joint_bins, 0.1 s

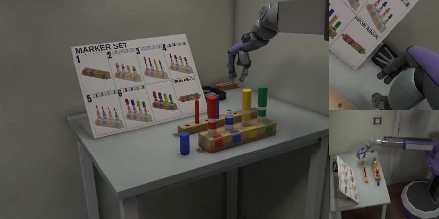R joints 15 85 193 20 -48 -31, 823 -148 145, 8 0 -100, 99 12 8, 26, tips 15 27 122, 24 68 123, 6 68 123, -8 31 78, -18 32 70. Torso joints 651. Base. Camera -84 503 425, 87 -37 -33, -41 -91 -5

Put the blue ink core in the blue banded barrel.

122 129 122 122 126 135 70 128 128 128 128 128 128 128 128 128 128 128 128 128 128 128 128 128 128 128
